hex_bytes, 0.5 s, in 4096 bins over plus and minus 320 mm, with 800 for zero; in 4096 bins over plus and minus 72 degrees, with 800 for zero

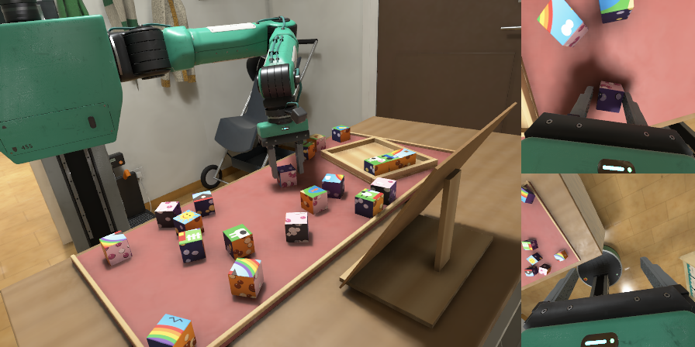R -499 56 372, 0 100 0, -89 0 -46, 110. L 27 342 770, 3 100 -10, -98 1 -21, 52. Base. Camera 385, -4 41 91, 99 11 0

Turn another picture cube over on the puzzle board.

7FE8017FF8008008000008007FE7F57F879B803870800800800
